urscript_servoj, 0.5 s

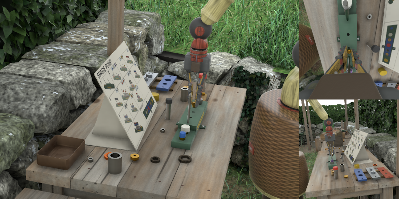R joints 15 -2 34 117 0 30 -86, 415 -103 97, 0 0 -100, 95 -33 0, 13. Torso joints 229. Base. Camera 751 1636 804, -9 -92 -38, -100 8 5
servoj([0.2612, -0.0274, 0.5903, 2.0461, -0.0045, 0.5264, -1.4954])
rq_move(230)
set_torso([0.229])
set_base([0.000, 0.000, 0.0000])

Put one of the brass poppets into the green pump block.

servoj([0.2606, -0.0045, 0.6105, 2.0403, -0.0050, 0.4892, -1.4944])
rq_move(255)
